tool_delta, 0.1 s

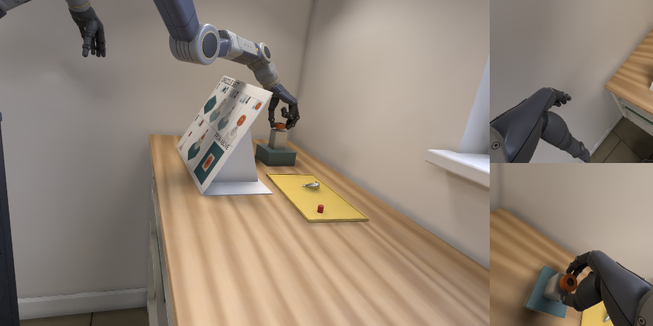R 146 212 1143, -1 100 1, 97 1 22, 36, tips 15 22 125, 24 72 126, 6 73 125, -10 40 66, -21 39 59. L -464 53 1115, 0 100 0, -1 0 -100, 96, tips 15 12 123, 21 -106 124, 4 -106 125, -13 -107 122, -28 -104 102. Base. Camera 1184, 4 30 95, 99 -12 0

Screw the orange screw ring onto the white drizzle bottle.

R500500499499500530492t500505500i500495500m500496500r500500500l500500500 L500499500 B500500500
